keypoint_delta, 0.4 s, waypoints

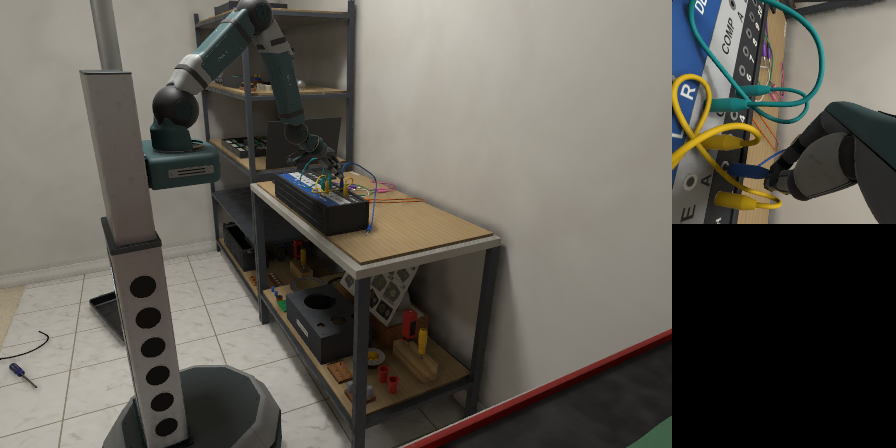R 18 380 1511, 62 78 -9, 23 -7 97, 0, tips 15 39 125, 16 54 126, 7 43 67. Base. Camera 1339, 0 35 94, 100 0 0

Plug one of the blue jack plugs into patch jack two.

R503520498498501499498501499t503532485i506468484m500501497 B500500500
